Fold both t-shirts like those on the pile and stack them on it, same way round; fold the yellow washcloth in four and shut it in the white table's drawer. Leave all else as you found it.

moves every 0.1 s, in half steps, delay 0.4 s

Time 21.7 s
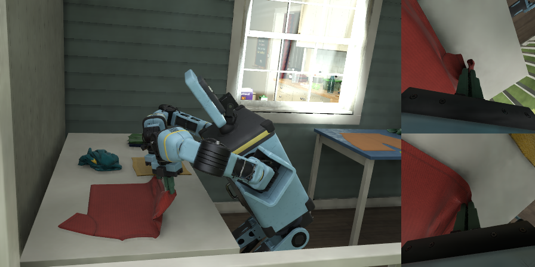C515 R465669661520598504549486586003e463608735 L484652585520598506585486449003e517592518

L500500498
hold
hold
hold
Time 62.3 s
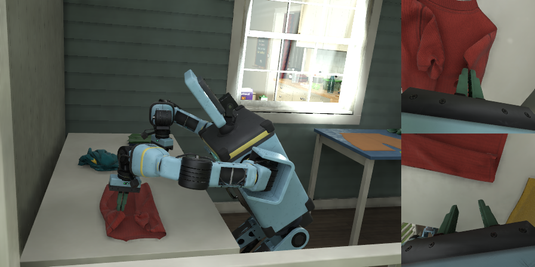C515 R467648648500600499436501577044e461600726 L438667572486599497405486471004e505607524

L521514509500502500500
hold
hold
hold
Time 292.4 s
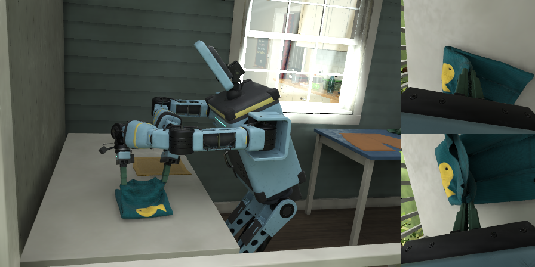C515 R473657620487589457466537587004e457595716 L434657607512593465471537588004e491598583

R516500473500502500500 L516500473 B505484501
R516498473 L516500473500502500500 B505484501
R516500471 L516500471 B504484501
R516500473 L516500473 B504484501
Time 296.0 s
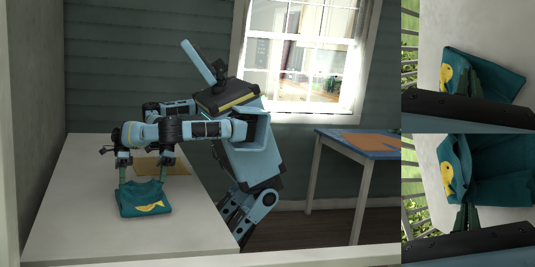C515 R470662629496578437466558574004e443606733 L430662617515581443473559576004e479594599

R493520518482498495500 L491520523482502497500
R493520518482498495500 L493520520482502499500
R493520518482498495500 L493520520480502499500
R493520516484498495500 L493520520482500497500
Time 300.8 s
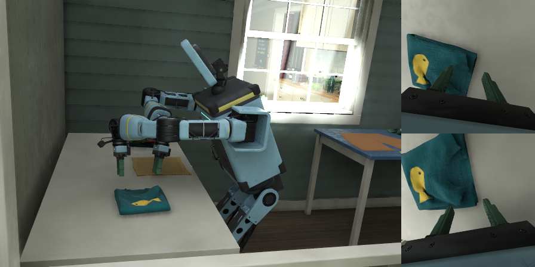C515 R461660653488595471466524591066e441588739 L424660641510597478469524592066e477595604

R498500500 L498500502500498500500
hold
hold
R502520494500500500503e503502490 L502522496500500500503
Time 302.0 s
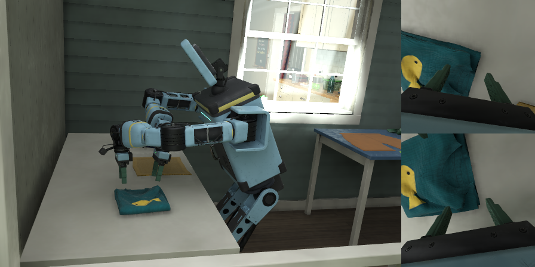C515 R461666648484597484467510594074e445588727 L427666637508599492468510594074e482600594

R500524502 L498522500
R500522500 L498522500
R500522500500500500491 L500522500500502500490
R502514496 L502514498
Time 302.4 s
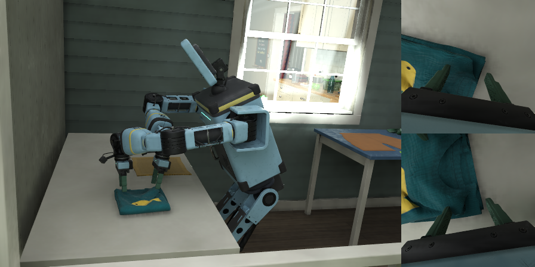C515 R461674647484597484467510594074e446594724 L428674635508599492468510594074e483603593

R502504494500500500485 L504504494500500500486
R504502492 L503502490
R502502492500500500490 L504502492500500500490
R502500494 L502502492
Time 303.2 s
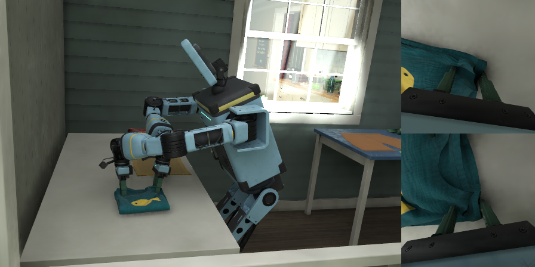C515 R462679645484597483467511594045e447598722 L428679634508599491469511594045e483606593

R502502496502500500493 L502502494500500500493
R502502496 L502502494
R500502496500500500492 L502502494500498500492
R502500496 L504502492
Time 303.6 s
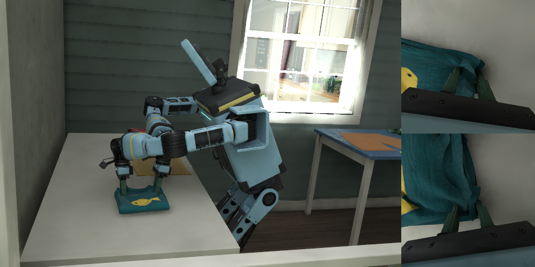C515 R462679644484597483467511594033e447597721 L428679633508599491469511594033e484605592

R500502496502500500492 L504504492500500500492
R500502494 L502502494
R502502496500502500494 L502502492500500500493
R502502496 L502502492500500500493
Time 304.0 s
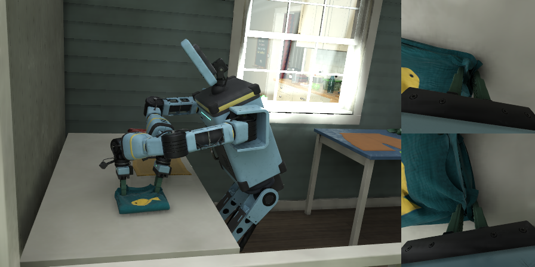C515 R463678643484597483467511594019e448597720 L429679632508599492469511594019e484605591

R502502494 L502502492
L502502492
R502502496500500500495 L502502494500500500495
hold
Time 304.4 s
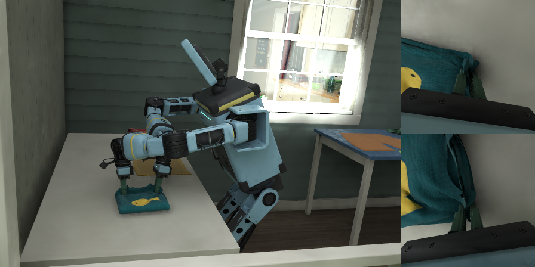C515 R463678642483597483467510594010e448597719 L429678631508599492469510594010e485605590

R500500498 L500500496
R500488498 L500490494
R500476496 L502476496
R500470496 L502468496
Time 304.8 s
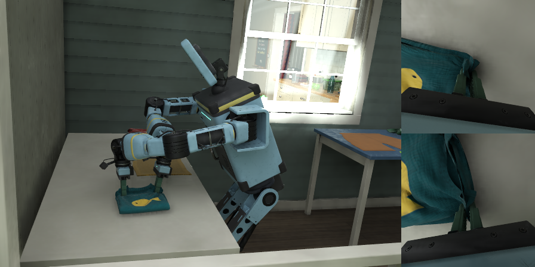C515 R463678641483597483468511594009e448597719 L429678630508599492469510595009e486605589

R502470498 L500470498
R500480500 L500482498
hold
R500500500 L500500500
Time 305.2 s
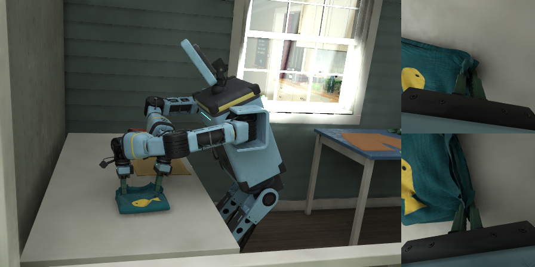C515 R463676641483597483467511594008e448596719 L430676629508599492469510595009e486604589

hold
hold
hold
hold
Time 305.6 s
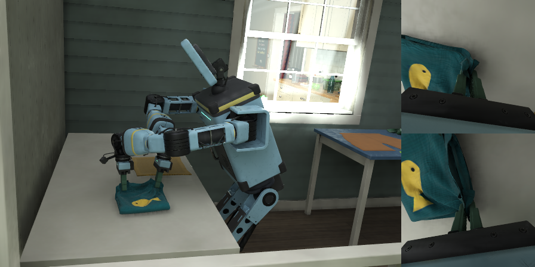C515 R463671641483597483467511594008e448594719 L430672629508599492469510595009e486602588

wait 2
R502480498502500500500 L502478498e500482496
R502460498e504472496 L502458496502498500500e502472492
R502450496504500500500e504462498 L502448496
R502450496 L502450496502500500500
R502452496502500502500 L502452496502500500500
R502452498502500502500 L502452498
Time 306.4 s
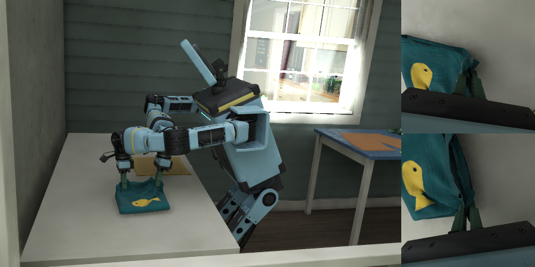C515 R464669640483597484468510594008e448593719 L430669629508599492469510595009e486601587

R500450500504498502500 L500450500502498502500
R498450504504498500500 L500450502504498502500
R496448508504496500500 L498448502504496502500
R495450512504496500500 L496448504504496500500
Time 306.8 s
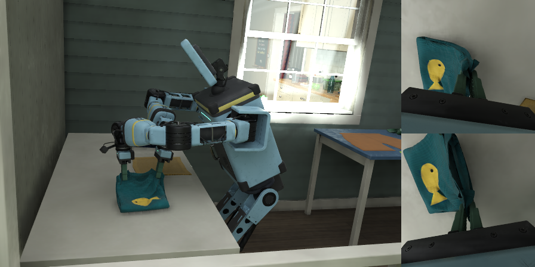C515 R464658639483597486467508594008e449586718 L430658628508600494468508594009e488595585

R493448514504496502500e501464514 L494446508504494500500e500470504
R491446517504494502500 L495446510504494502500
R491444521506492502500 L495446512504492502500
R491448523506492500500 L495450512504492502500
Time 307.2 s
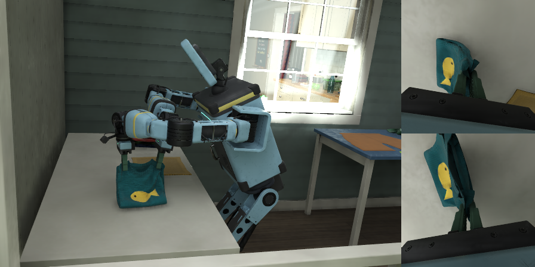C515 R464647641483598488465506594008e449581719 L430647628507600497466505594009e489591584

R491452525506490500500 L495450512504490502500
R492456527506488502500 L497456514504486502500
R492462531506486502500 L501462514504484502500
R492466533506482502500 L503466512504482504500
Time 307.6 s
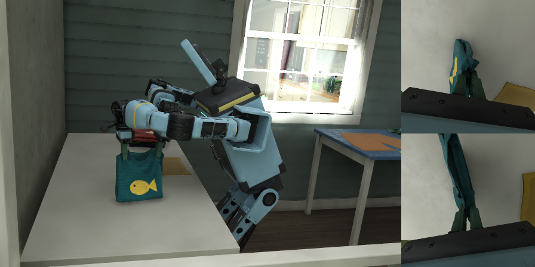C515 R462635644483598490461502592008e449574723 L429635631506600500462502592009e489585585

R490472535506480502500e496480532 L503472514506478504500e508482496
R490476537506478502500 L505476514506476504500
R488478541508476502500 L507478514506474502500
R488478541508476502500 L507478516506474504500
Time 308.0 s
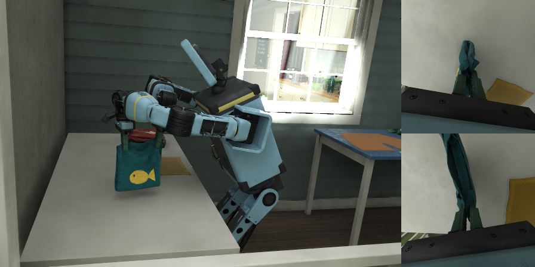C515 R460626651483598493453498588008e448569728 L429626634504600503453499588009e488582586

R488480539506476502500 L509478516506474504500
R490480539506474502500 L509478516504474504500
R490478539506474504500 L509480518504474504500
R488480537506476504500 L511480517504476504500
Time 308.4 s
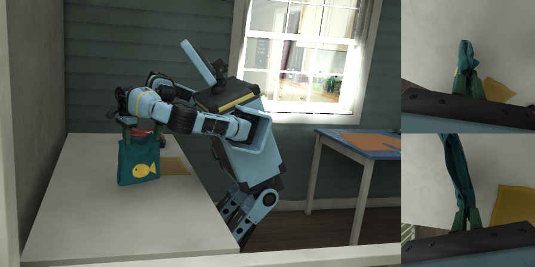C515 R458621659483598494439494579008e447566736 L430621637501600508438494578009e490578585

R488482537506476504500 L513482517504474504500
R488482537506476504500e500488536 L515484519504474504500
R490484539506474504500 L517486519504474504500
R492488537504474504500 L519486519504474506500
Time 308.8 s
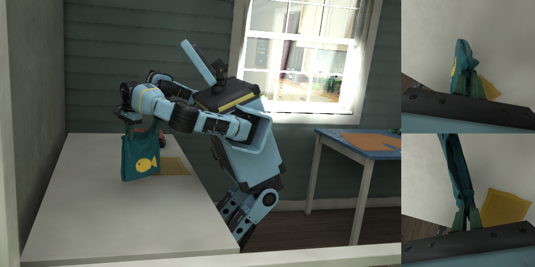C515 R456616667482598495425489566008e446565744 L432616640496599512425489565009e491577584

R494492536504474504500 L521490521502472506500e512484493
R494494534504474504500 L523492523502472504500e512480495
R494494534504472504500 L525494523502472504500
R496494534504472506500 L527494522502472504500
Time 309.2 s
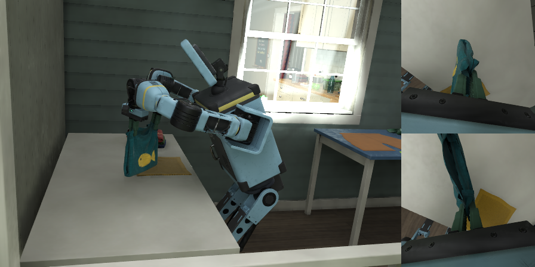C515 R453613675480598496415485550008e446563751 L436613644491599513414485549009e493575582

R496492534502474506500 L525492525502472506500
R494494532502474504500 L525492525500472506500
R494494532502474504500 L528494526500472504500
R494494532502474506500 L528494526502474504500
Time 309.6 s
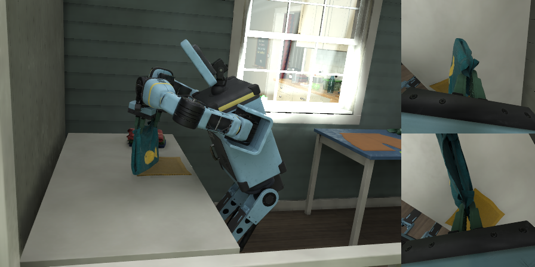C515 R452611683478597494407481532008e445564760 L441611649484598512407481531009e496571581

R494492530502474506500 L526494529502474506500
R494494528502474504500e506504536 L526492529500472506500
R496494528502472506500e508500542 L528492528500472504500
R494494528502472506500e508504540 L528492530500472504500
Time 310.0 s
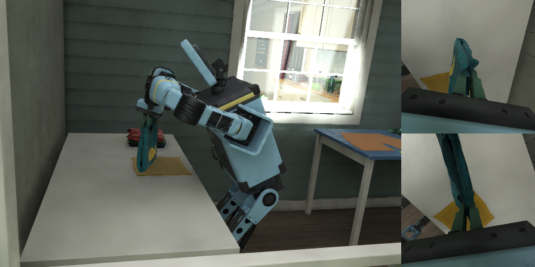C515 R451610690476597491404477513008e445566768 L447610654478597509403477511009e496568582

R494494528502474506500 L528494532498472504500
R494492526500474506500 L526494533498472504500e494466532
R496492526500472506500 L526494533500472506500e496464534
R495494522500474504500 L524494531500474506500
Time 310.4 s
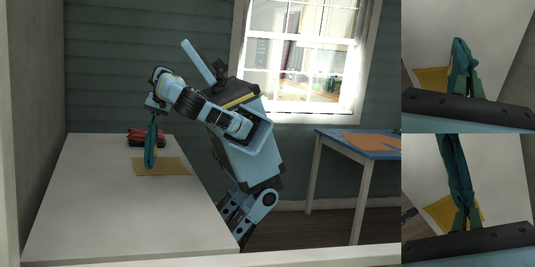C515 R450609696474596488404473493008e447566777 L453608661473596505404474492009e496563585

R497496514500484502500 L515496519500484502500
R498500504 L504498506500492500500
hold
L500500498
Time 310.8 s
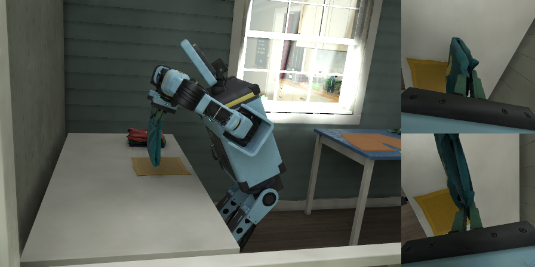C515 R449607702473595483408470475008e449569785 L459607668469595498409470473009e494556592

hold
hold
hold
hold
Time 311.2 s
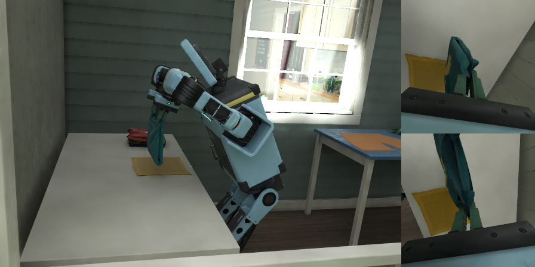C515 R448607703474595482409469471008e449570788 L460607669469595496410469468009e494554595

hold
hold
hold
hold
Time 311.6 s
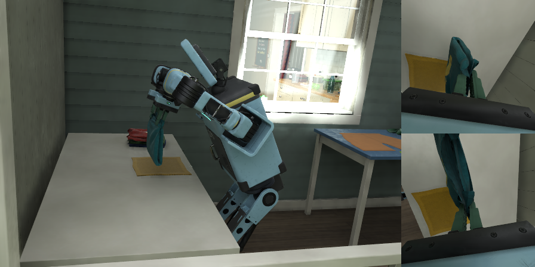C515 R448607703474595482409469471008e449570788 L460607669469595496410469468009e494554595

hold
hold
hold
hold
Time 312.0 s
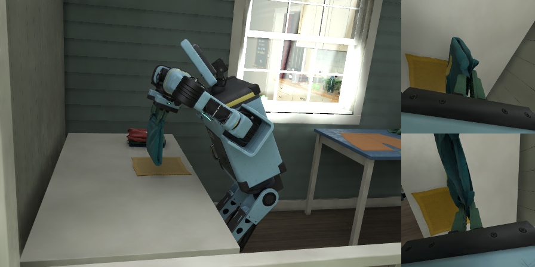C515 R448607703474595482409469471008e449570788 L460607669469595496410469468009e494554595

hold
B500499500
B500497499
B500494498
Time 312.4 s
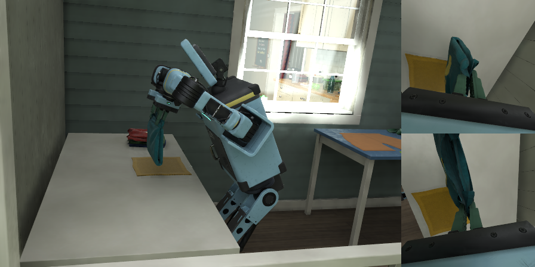C515 R448607703474595482409469471008e449570788 L460607669469595496410469468009e494554595

B499491497
B499488497
B499485497
B499483496
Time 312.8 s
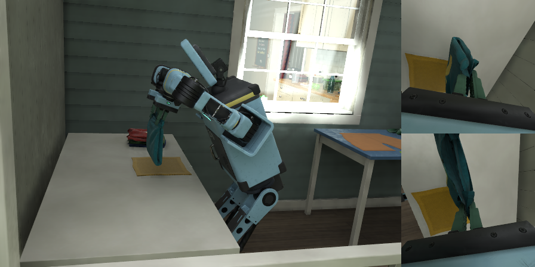C515 R448607704474595482409469471008e449570788 L460607670469595497410469469009e494554596

B498481495
B498479494
B498476493
B498474493
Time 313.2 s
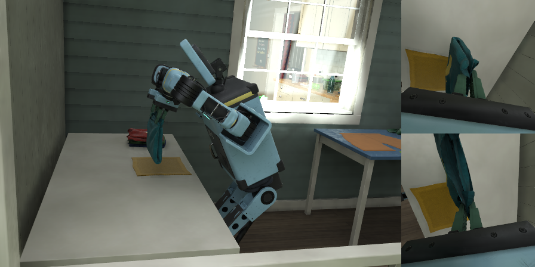C515 R447607710474595482409469472008e449570794 L458607676469595497410469469009e492554601

B498472493
B498471492
B497469491
B497467491
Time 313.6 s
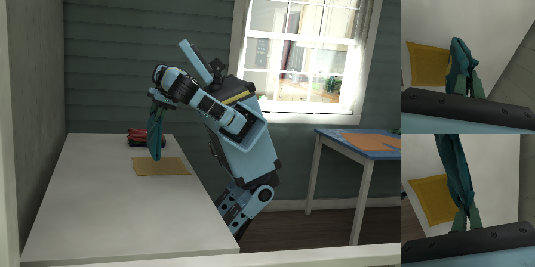C515 R446607722473595483409469474008e449570805 L456607688468595497409469471009e488554611

B497465491
B497464490
B497463490
B497462490
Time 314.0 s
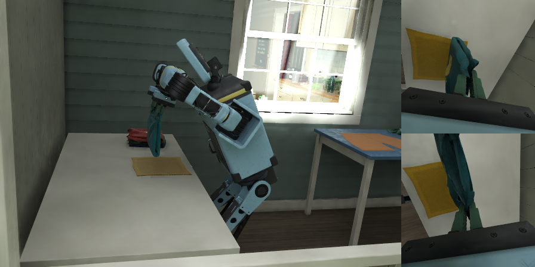C515 R444607737473595483408469476008e449570820 L454607703469595498409469473009e484554625

B497461490
B496461489
B496460489
B496460489
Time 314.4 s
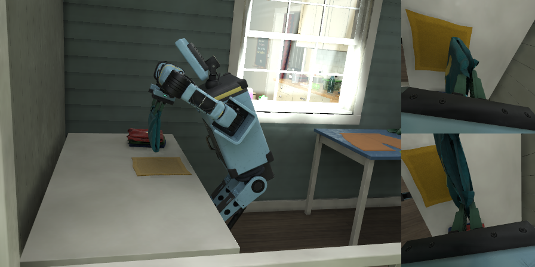C515 R442607756472595484407469479008e450570838 L451607721468595499408469476009e479554643

B497460489
B497460489
B497460489
B497460489
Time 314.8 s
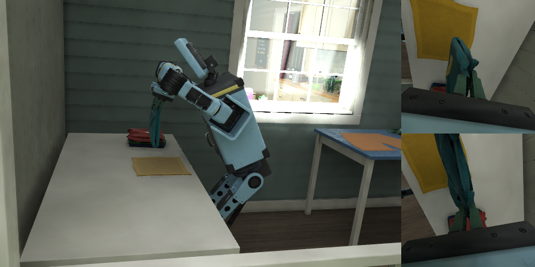C515 R442607777472595485407469481008e452570858 L449607742468595500407469479009e475554662

B497461490
B496462490
B496463490
B497465490
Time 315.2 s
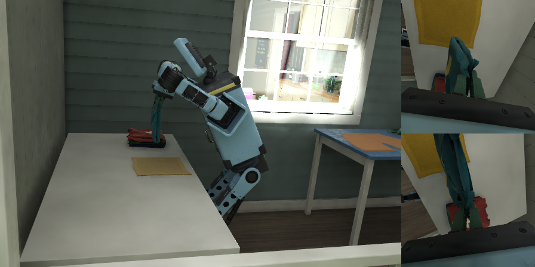C515 R441607798471595486406469485008e454570879 L447607762469595501407469482009e471554682

B498466491
B498467491
B497469492
B497471492
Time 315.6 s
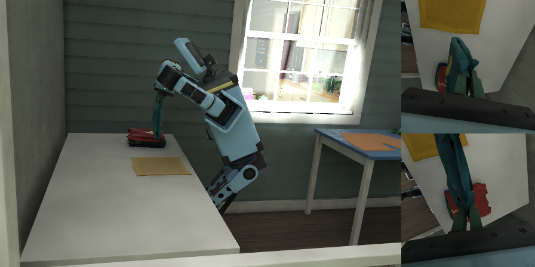C515 R442607817471595487406469487008e457570898 L447607782468595502406469485009e467554701

B497472492
B498474493
B498477494
B499479494
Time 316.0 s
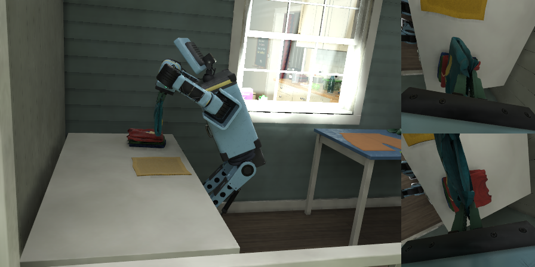C515 R442607834471595488405469490008e460570915 L447607799469595503406469487009e465554717

B499481495
B499483496
B499486496
B499489497
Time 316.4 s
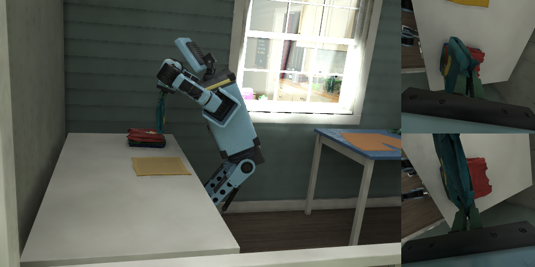C515 R443607847470595488405469492008e463570928 L447607811469595503405469489009e464554730

B499492498
B499494499
hold
hold
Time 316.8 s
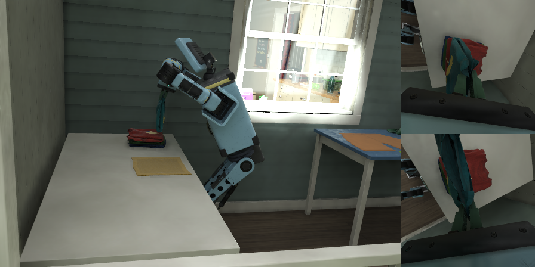C515 R444607855470595489405469493008e465570936 L447607820469595504405469490009e463554739

hold
hold
hold
R502508504500500498500 L504508504500500498500
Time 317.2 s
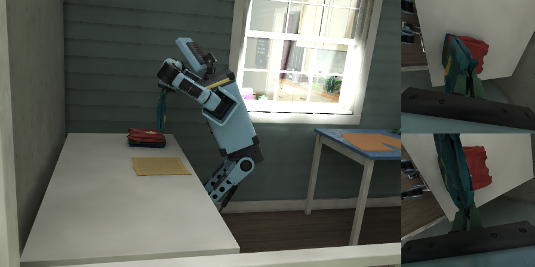C515 R444607858470595489405469493008e465570939 L447607822469595504405469491009e462554742

R506518506500498496500 L508518506500498496500
R506522508502496496500 L510522507500498496500
R506520508502496496500 L510522507502498496500
R506520508500498496500 L510522507502496494500
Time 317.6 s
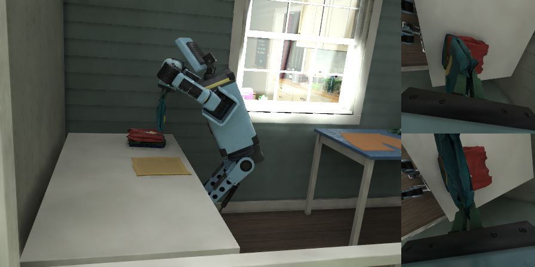C515 R444607857470595489405469493008e465570939 L447607822469595504405469491009e462554742

R506522506500498496500 L510522507
R502522506502496494500 L506520508500498494500
R498522504502496494500 L502520504500498494500
R490522503502498494500 L492522500502498492500
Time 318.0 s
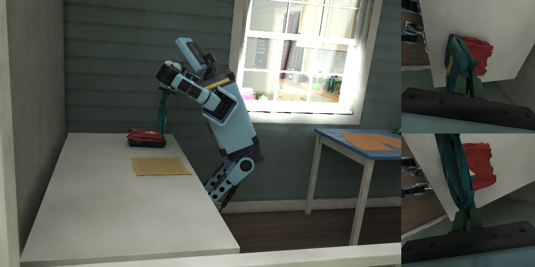C515 R446611859474596489404473491008e466572941 L449612823472596504405472489009e461556743

R484520499502498492500 L484522499502498492500
R478522497501498490500 L476522497501500490500
R472522496501500490500 L472522496501500490500
R468522496501500488500 L470524494501500488500
